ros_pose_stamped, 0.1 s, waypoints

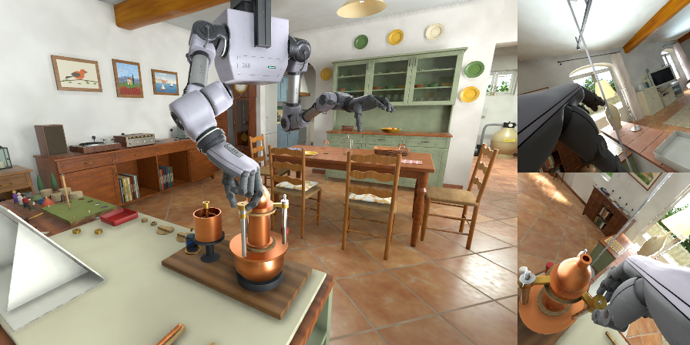R 587 -330 264, 0 -1 -100, 67 74 -1, 21, tips 14 27 125, 22 65 126, 5 62 126, -11 40 66, -27 38 59. L 457 248 426, 66 -26 -71, -75 -13 -65, 96, tips 15 12 123, 26 -105 124, 5 -106 125, -16 -106 122, -40 -102 103. Base. Camera 1072 -550 467, -85 46 -25, 48 88 -1
right_pose: {position: {x: 0.5872, y: -0.3297, z: 0.2643}, orientation: {x: -0.361, y: -0.933, z: 0.005, w: 0.000}}
right_gripper: {position: 0.0214}
right_thumb: {thumb_x: 0.0143, thumb_y: 0.0269, thumb_z: 0.1248}
right_index: {index_x: 0.0220, index_y: 0.0648, index_z: 0.1264}
right_middle: {middle_x: 0.0050, middle_y: 0.0619, middle_z: 0.1259}
right_ring: {ring_x: -0.0113, ring_y: 0.0402, ring_z: 0.0657}
right_little: {little_x: -0.0271, little_y: 0.0378, little_z: 0.0590}
left_pose: {position: {x: 0.4572, y: 0.2481, z: 0.4263}, orientation: {x: -0.663, y: 0.643, z: -0.355, w: 0.146}}
left_gripper: {position: 0.0960}
left_thumb: {thumb_x: 0.0150, thumb_y: 0.0120, thumb_z: 0.1231}
left_index: {index_x: 0.0259, index_y: -0.1054, index_z: 0.1244}
left_middle: {middle_x: 0.0050, middle_y: -0.1062, middle_z: 0.1253}
left_ring: {ring_x: -0.0161, ring_y: -0.1063, ring_z: 0.1217}
left_little: {little_x: -0.0397, little_y: -0.1020, little_z: 0.1032}
base: {forward: 0.0000, left: 0.0000, turn_left: 0.000}

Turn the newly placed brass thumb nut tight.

right_pose: {position: {x: 0.5859, y: -0.3283, z: 0.2631}, orientation: {x: -0.503, y: -0.864, z: 0.003, w: 0.003}}
right_gripper: {position: 0.0070}
right_thumb: {thumb_x: 0.0152, thumb_y: 0.0274, thumb_z: 0.1237}
right_index: {index_x: 0.0221, index_y: 0.0633, index_z: 0.1259}
right_middle: {middle_x: 0.0050, middle_y: 0.0574, middle_z: 0.1247}
right_ring: {ring_x: -0.0114, ring_y: 0.0402, ring_z: 0.0653}
right_little: {little_x: -0.0271, little_y: 0.0378, little_z: 0.0591}
left_pose: {position: {x: 0.4566, y: 0.2485, z: 0.4258}, orientation: {x: -0.661, y: 0.644, z: -0.355, w: 0.148}}
base: {forward: 0.0000, left: -0.0001, turn_left: 0.000}
